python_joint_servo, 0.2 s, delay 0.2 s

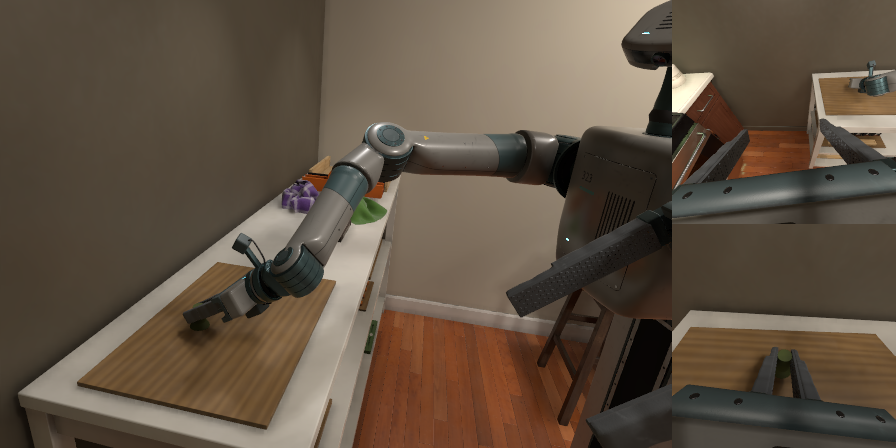R joints 94 -4 -127 65 -131 70 114, 865 -26 898, 76 -34 -55, -41 -91 0, 22. L joints 11 74 38 138 83 -94 -145, 471 458 1183, 78 -9 -62, -10 -99 2, 128. Torso joints 678. Base. Camera 649 695 1356, -6 -94 -34, -100 4 6
right.servo_j([1.643, -0.067, -2.209, 1.132, -2.278, 1.225, 1.997])
right.gripper.move(0.022)
left.servo_j([0.196, 1.288, 0.668, 2.417, 1.450, -1.635, -2.531])
left.gripper.move(0.128)
torso.move(0.678)
base.move(0.000, 0.000, 0.000)

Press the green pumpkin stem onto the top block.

right.servo_j([1.697, -0.046, -2.186, 1.177, -2.247, 1.251, 1.974])
right.gripper.move(0.013)
left.servo_j([0.196, 1.288, 0.669, 2.418, 1.451, -1.636, -2.531])
